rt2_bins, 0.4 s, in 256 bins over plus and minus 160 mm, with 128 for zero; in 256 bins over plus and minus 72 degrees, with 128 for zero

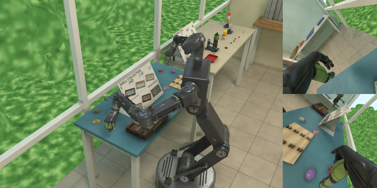R 287 -648 115, 1 2 -100, 48 88 3, 70, tips 15 -12 123, 15 103 124, 6 43 75, -10 41 66, -21 39 60. L 525 351 106, -11 10 -99, -34 -94 -6, 13, tips 15 -33 125, 24 -61 126, 6 -61 126, -10 -41 66, -22 -39 59. Base. Camera -22 1691 1398, 20 -79 -57, -97 -24 0

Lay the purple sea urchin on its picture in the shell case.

0 133 131 124 128 127 133 68 128 128 128 128 128 128 128 128 128 128 128 128 128 128 128 128 128 128 128 128 128 220 128 128 128 128 128 128 128 128 128 128 128 128 128 128 128 128 128 128
